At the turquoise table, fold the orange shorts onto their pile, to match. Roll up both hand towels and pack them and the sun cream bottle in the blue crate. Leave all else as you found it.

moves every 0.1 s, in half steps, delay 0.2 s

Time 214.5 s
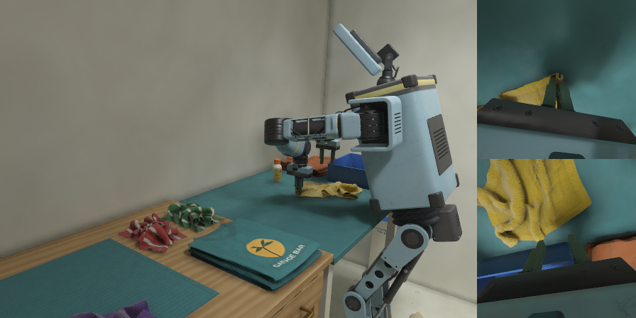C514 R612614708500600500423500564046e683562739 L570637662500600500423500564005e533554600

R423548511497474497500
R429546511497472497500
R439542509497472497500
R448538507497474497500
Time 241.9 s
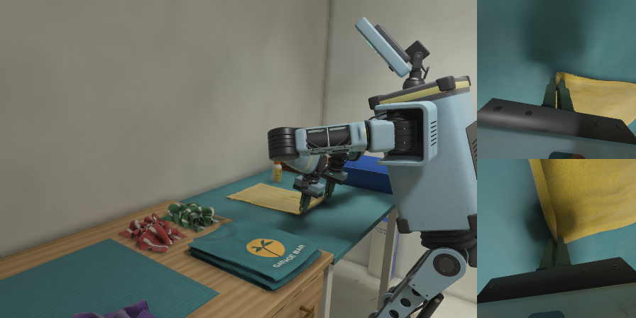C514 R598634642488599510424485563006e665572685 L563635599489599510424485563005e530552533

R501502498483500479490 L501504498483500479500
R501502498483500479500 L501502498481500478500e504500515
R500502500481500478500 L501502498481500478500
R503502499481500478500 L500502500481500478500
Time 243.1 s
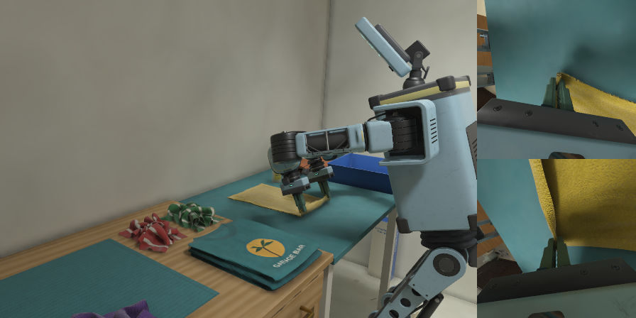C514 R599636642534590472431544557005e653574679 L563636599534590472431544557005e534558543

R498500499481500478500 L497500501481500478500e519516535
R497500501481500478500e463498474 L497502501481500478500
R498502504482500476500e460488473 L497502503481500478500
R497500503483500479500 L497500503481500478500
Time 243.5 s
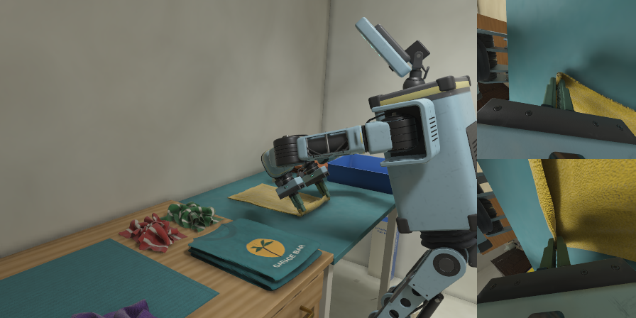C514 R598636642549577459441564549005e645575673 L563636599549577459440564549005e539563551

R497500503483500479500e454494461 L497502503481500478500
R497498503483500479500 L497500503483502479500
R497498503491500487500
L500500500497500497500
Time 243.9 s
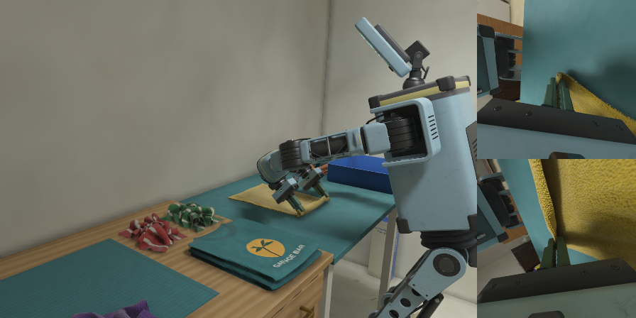C514 R598636642559564451451577541005e638574667 L562637600560564451451577540005e544568558

hold
hold
L500502500
R500500500498500499500
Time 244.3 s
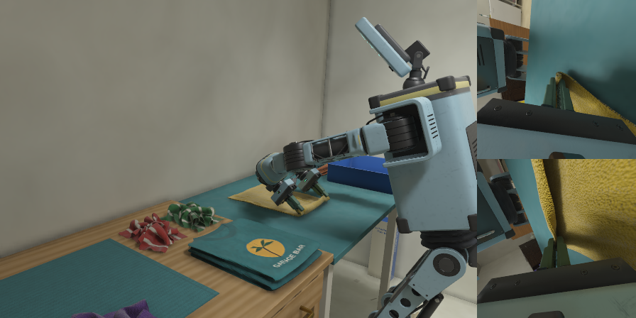C514 R597636643563558449455581537005e634574663 L562636600563558448455581537005e547570562

hold
hold
hold
hold
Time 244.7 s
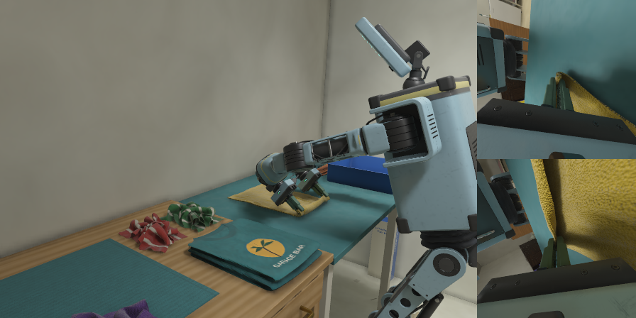C514 R597636643563558448455582537005e634574663 L562637600563558448455581537005e547570562

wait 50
R496500505502500501500 L494500504
R490500508 L490500508501500503500
R486500511501500503500 L488500512
R486500511501500503500 L486500511501500503500
R488500512503500503500 L486500511504500502500
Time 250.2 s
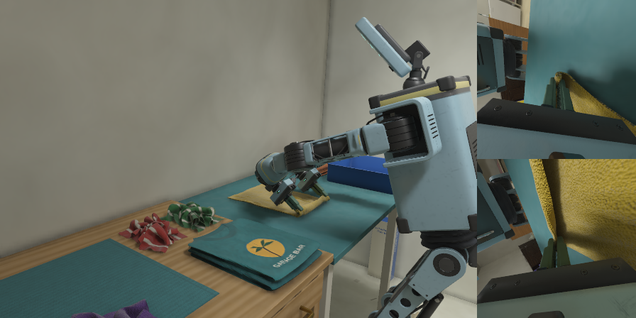C514 R596636644563559449455581538005e633574662 L561637601562559448454581537005e548570563

R487500509503500503500 L486500511504500502500
R486500511 L488500512503500503500
R486500511502500501500 L489502510
R492500507502500501500
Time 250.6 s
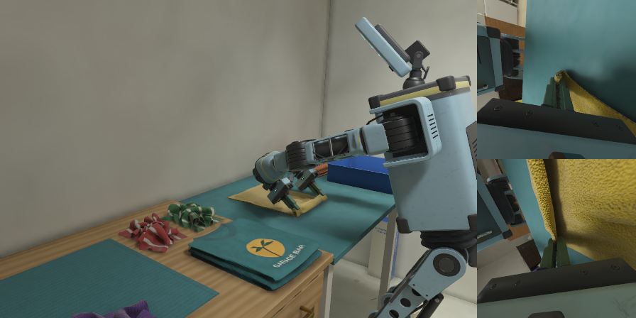C514 R594636646561561449453579539005e630573659 L558637603561561450453579539005e551570566

L497500501
hold
hold
L497498503502500501510
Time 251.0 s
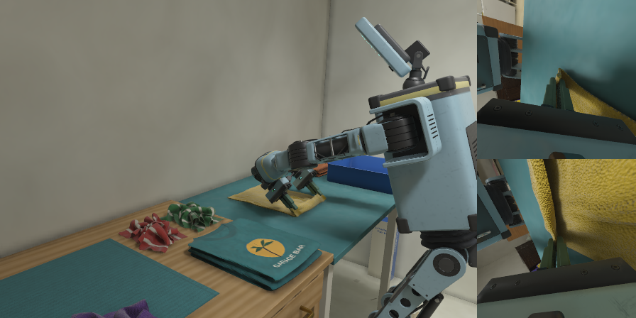C514 R592636648561562450452579540005e627572655 L556637604561562450452579539005e553570568

L493496506501500503515
L492494507501500503500
L495492506503500503503
L494486508507500508500
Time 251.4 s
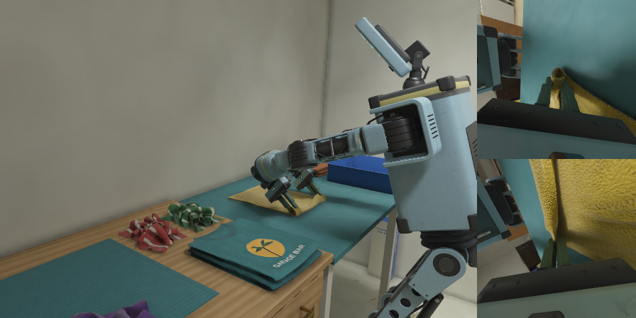C514 R592636648561562450452579540005e627572655 L556636605560563450451578540020e553569569

L492482507513500515503
L495482506516500518500
L497484507515500520500e458462461
L500492509517500521500e466464464
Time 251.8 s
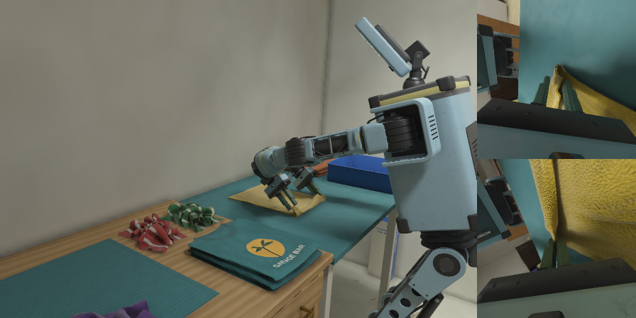C514 R592636648561562450452579540005e627572655 L554634607556569454447572544026e548565565

R500500500 L501498507519500522500e467468461
L501500503520500523500
L501500503520500524504
L501500503520498524500
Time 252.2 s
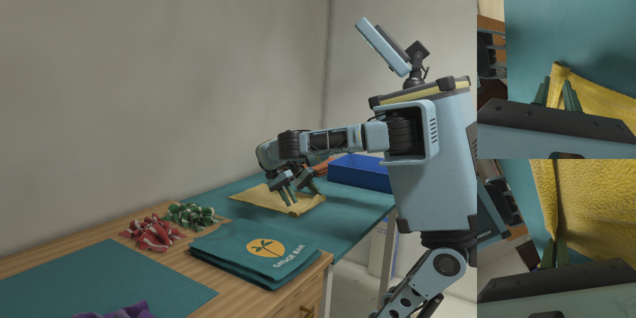C514 R592636648561562450452579540005e627572655 L554632609544582463437557552026e540558557

L504500502521500525500
L504500500521500525500
L506498501520500524500
L509500500520500524500e488476477
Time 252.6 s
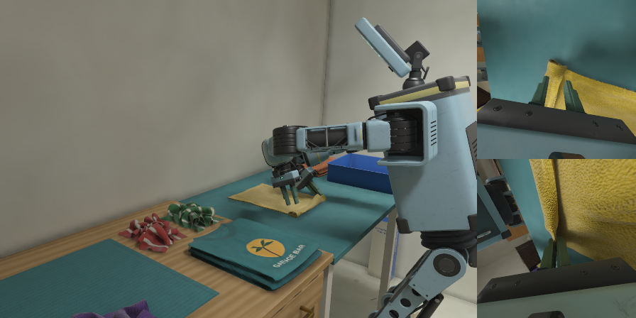C514 R592636648561562450452579540005e627572656 L554632609527593477428536559030e535553549

L510500498520500524504e489476480
L511500496520500523500e491480481
L511500494520500523500
L514498493520500524500
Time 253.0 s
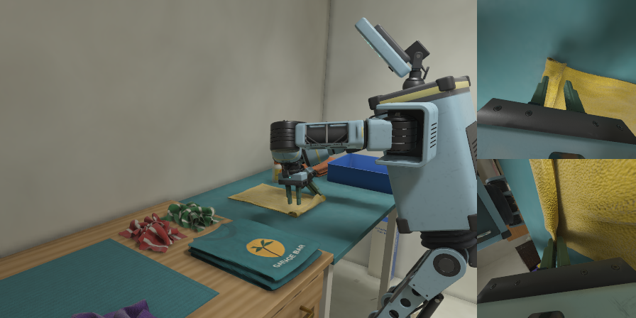C514 R592636648561562450453579540005e627572656 L556632609507600493423510563034e532547542

L514500493520500524500
L517500492520500524500
L518498490519500522503
L511498494511500514500
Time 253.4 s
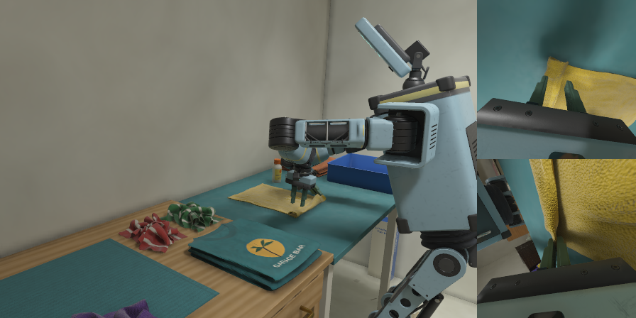C514 R592636647561562450453579540005e627572655 L559631608492599507423489563034e531546540

hold
hold
L498502499500500500500
hold
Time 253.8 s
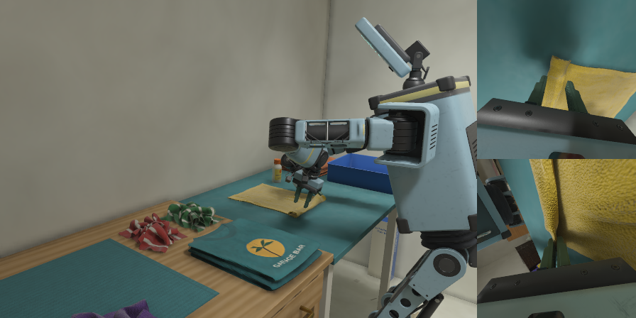C514 R592636647561562450452579540005e627572656 L561631607481597516425475562037e531546540

L500500500
hold
hold
L500500500
R500500500500500500510
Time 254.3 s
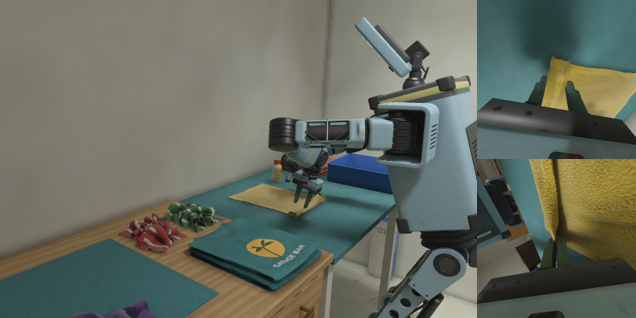C514 R592636648561562450452579540005e627572656 L561631607481597516425475562037e531546540

R497498503501500503505
R493496506505500504510
R493494506504500506500
R494492504506500507507
R493486506510500511500
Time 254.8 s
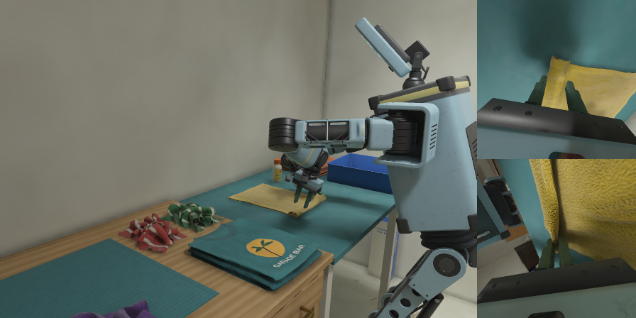C514 R591636648560564451451577541016e628571657 L561631607481597516425475562037e531546540

R491482505514500517503e530472554
R491482505517500521500
R490486502517500521500
R491494500519500522500
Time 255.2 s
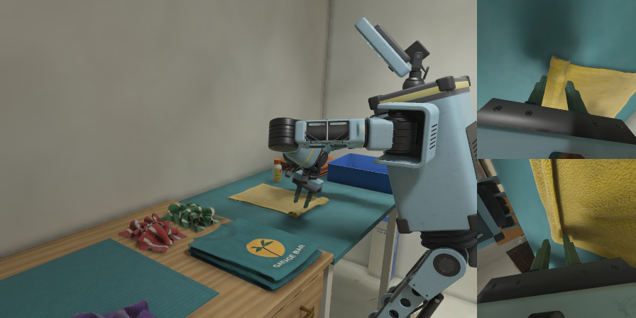C514 R589633649554572456445570546026e633568665 L561631607481597516425475562037e531546540

R493496501521500525503
R496500500521500525500
R496502498521500525500
R498500495523500526500
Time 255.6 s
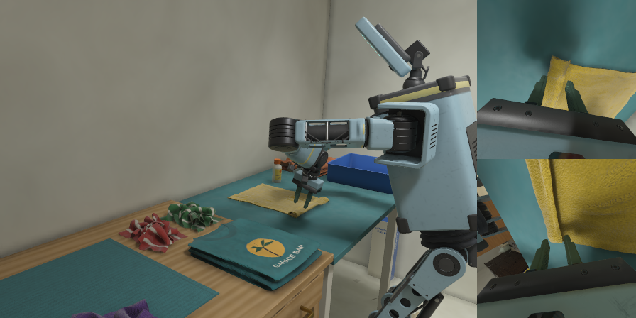C514 R588631649540585467434552554029e640563674 L561631607481597516425475562037e531546540

R501500494522500528503
R502500495521500527500
R503500493521500525500
R505500489523500526500
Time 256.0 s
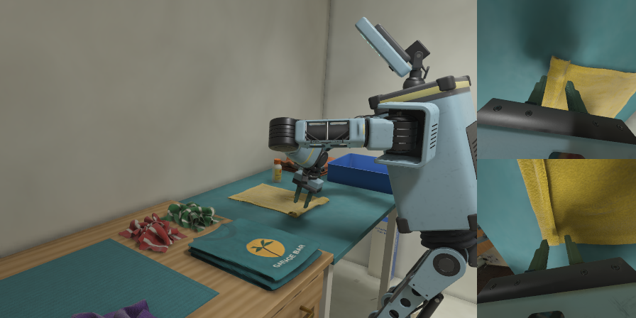C514 R587631648522596482426528561032e647559681 L561631607481597516425475562037e531546540

R506500487523500526503
R508500486521500525500
R508498486521500525500
R512500483523500526500
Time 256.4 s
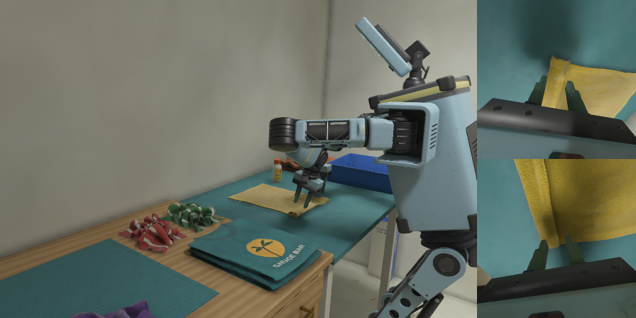C514 R588631646500600500423500564035e653557685 L561631607481597516425475562037e531546540

R512498483521500525500
R508500488513500515500
R502500496
hold
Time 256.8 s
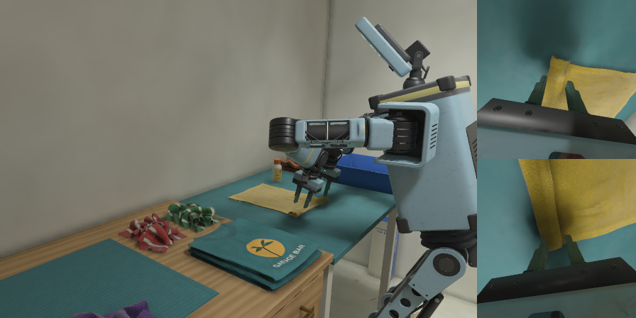C514 R591630643483598514425478562035e655557686 L561631607481597516425475562037e531546540

hold
hold
R500506496494500495509 L498506505495500496507
R499512493489500491517 L495514511492500490515
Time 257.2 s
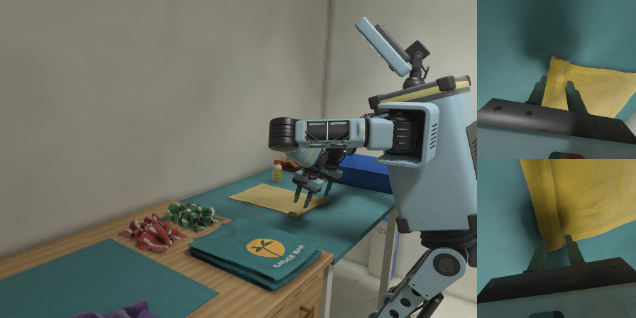C514 R591630642481597516425475562035e655557686 L561631607481597516425475562037e531546540

R501516494488498488500 L494518513489500486500
R501516494488498488500 L496516509489500486500
R502518496493500492500e491502496 L498516504
R501518498497500497500 L500518500497500497500e501506507
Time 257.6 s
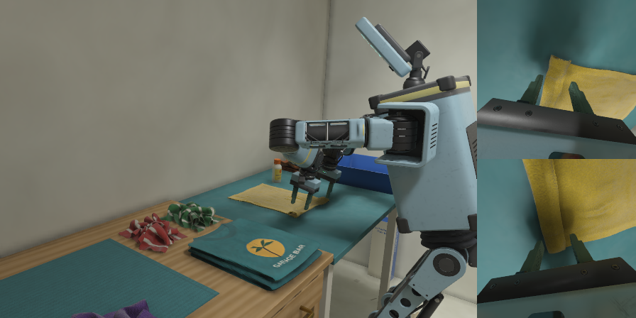C514 R591632641487599510424484563052e654558685 L560634608487599510424483563052e531547541

R500518500499500497500 L501520498e504506506
R500520500 L499518502e503508503
R500522500 L500520500499500497500e503512503
R500524500498500499500 L501524498
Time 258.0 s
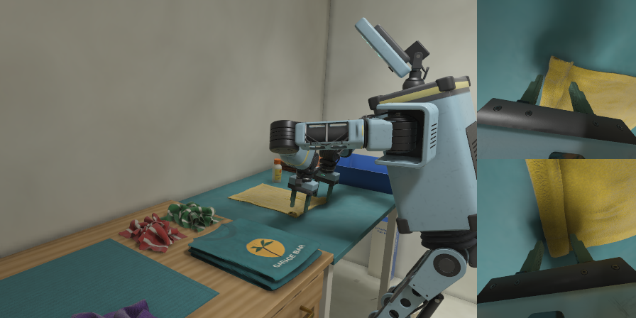C514 R591636641491599507423489563052e653559685 L560637609491599507423489563052e532549543

R497510501 L499512502
R500504500
hold
hold
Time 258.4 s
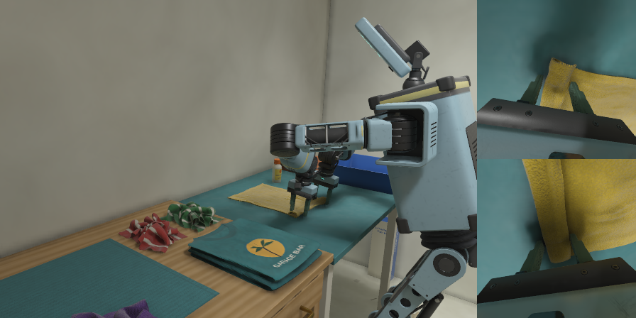C514 R591640641492599506423490563052e653562684 L560641609492599507423490563052e532551543

R503500499500500500494 L502500496500500500494
R503500497500500500488 L504500495500500500488
R506500496 L504500495
R506500496500500500493 L506500496500500500493
R505500498
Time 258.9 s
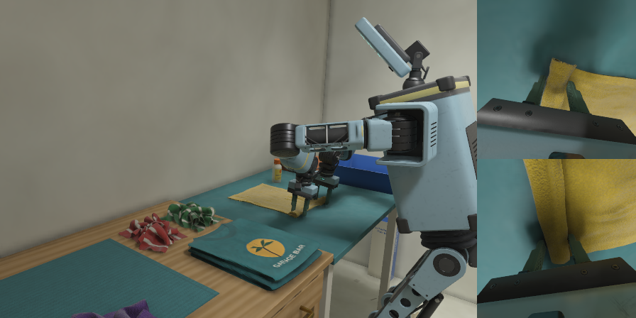C514 R591640640492599506423490563040e653562684 L561641608492599507423490563040e532551543

R503500497500500500494 L503498497500500500494
R504500495 L504498495
R504500495500500500494 L504500495500500500494
R504500495 L504500495
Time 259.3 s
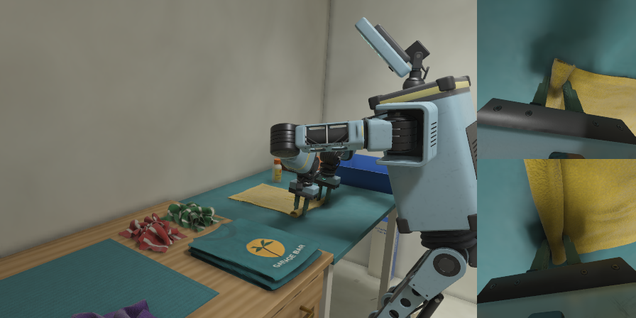C514 R592640640492599506423490563027e654562684 L562641608492599507423490563027e532551543

R504498495500500500494 L506500496500500500494
R504498495
R503500497 L503500497
hold
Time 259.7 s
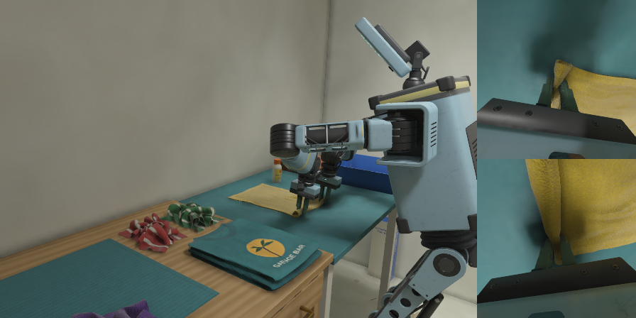C514 R593640639492599506423490563016e654562684 L563641607492599507423490563015e532551543

L501500498
R500500500500500500492 L500500500500500500493
R500500500500500500492 L500500500500500500493
R500500500501500498494
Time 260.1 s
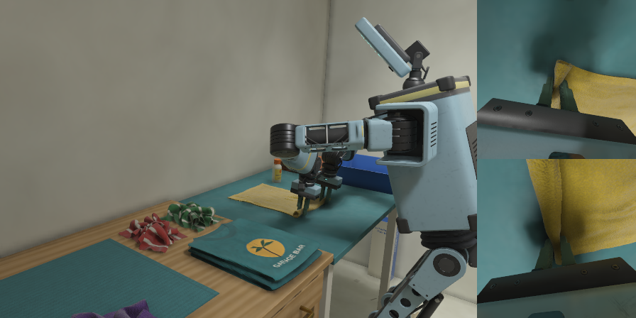C514 R594640638492599506423490563013e654562684 L563641606492599507423490563009e532551542

R500500500501500498494
R500500500500500500494
hold
hold
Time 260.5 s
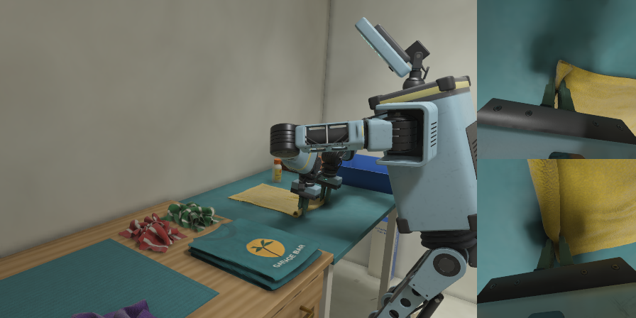C514 R594640638492600506423490563011e653562684 L563641606492599507423490563007e532551542

hold
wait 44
R500498500493500492500 L501498498493500492500
R501494498486500483500 L501494498486500483500
R500494500481500478500 L502492501483500479500
